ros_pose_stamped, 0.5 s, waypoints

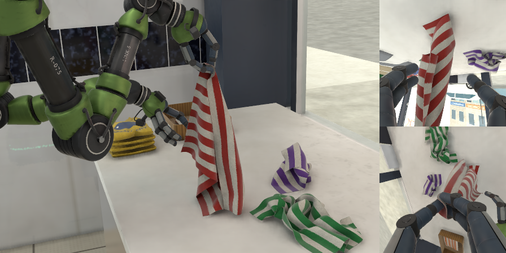R 535 -27 413, 44 0 -90, -90 6 -44, 0, tips 0 -5 146, 12 3 146, -12 5 147. L 488 85 207, 53 -52 -67, 70 72 0, 80, tips 0 49 146, 12 -48 146, -12 -48 147. Base. Camera 97 -1167 644, 30 90 -30, 94 -33 -5
right_pose: {position: {x: 0.5355, y: -0.0268, z: 0.4129}, orientation: {x: -0.668, y: 0.709, z: -0.153, w: 0.164}}
right_gripper: {position: 0.0000}
right_thumb: {thumb_x: 0.0000, thumb_y: -0.0048, thumb_z: 0.1457}
right_index: {index_x: 0.0115, index_y: 0.0029, index_z: 0.1463}
right_middle: {middle_x: -0.0115, middle_y: 0.0055, middle_z: 0.1472}
left_pose: {position: {x: 0.4879, y: 0.0846, z: 0.2071}, orientation: {x: 0.345, y: 0.846, z: -0.154, w: 0.376}}
left_gripper: {position: 0.0801}
left_thumb: {thumb_x: 0.0000, thumb_y: 0.0493, thumb_z: 0.1456}
left_index: {index_x: 0.0115, index_y: -0.0480, index_z: 0.1464}
left_middle: {middle_x: -0.0115, middle_y: -0.0479, middle_z: 0.1465}
base: {forward: 0.0000, left: 0.0000, turn_left: 0.000}

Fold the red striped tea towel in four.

right_pose: {position: {x: 0.5353, y: -0.0267, z: 0.4130}, orientation: {x: -0.669, y: 0.709, z: -0.153, w: 0.164}}
right_thumb: {thumb_x: 0.0000, thumb_y: 0.0202, thumb_z: 0.1305}
right_index: {index_x: 0.0115, index_y: -0.0160, index_z: 0.1363}
right_middle: {middle_x: -0.0115, middle_y: -0.0152, middle_z: 0.1361}
left_pose: {position: {x: 0.4704, y: 0.1017, z: 0.2290}, orientation: {x: 0.344, y: 0.846, z: -0.154, w: 0.376}}
left_gripper: {position: 0.0807}
left_thumb: {thumb_x: 0.0000, thumb_y: 0.0496, thumb_z: 0.1449}
left_index: {index_x: 0.0115, index_y: -0.0490, index_z: 0.1466}
left_middle: {middle_x: -0.0115, middle_y: -0.0483, middle_z: 0.1465}
base: {forward: 0.0000, left: 0.0002, turn_left: 0.000}
